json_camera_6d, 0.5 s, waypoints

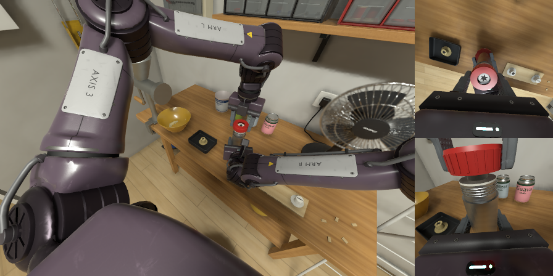R 134 12 627, 14 -52 84, 99 11 -10, 51. L 130 -49 538, 0 69 73, 88 34 -32, 58. Base. Camera 570, 0 -69 -73
{"right": {"position": [0.134, 0.012, 0.627], "rotation": [0.042, -0.846, -0.531, 0.989, 0.112, -0.099], "gripper": 0.051}, "left": {"position": [0.130, -0.049, 0.538], "rotation": [0.469, -0.641, 0.607, 0.883, 0.342, -0.321], "gripper": 0.058}, "base": [0.000, 0.000, 0.000]}

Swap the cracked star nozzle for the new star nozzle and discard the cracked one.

{"right": {"position": [0.134, 0.012, 0.628], "rotation": [0.044, -0.847, -0.530, 0.989, 0.113, -0.098], "gripper": 0.039}, "left": {"position": [0.130, -0.041, 0.546], "rotation": [0.469, -0.642, 0.607, 0.883, 0.342, -0.321], "gripper": 0.047}, "base": [0.000, 0.000, 0.000]}
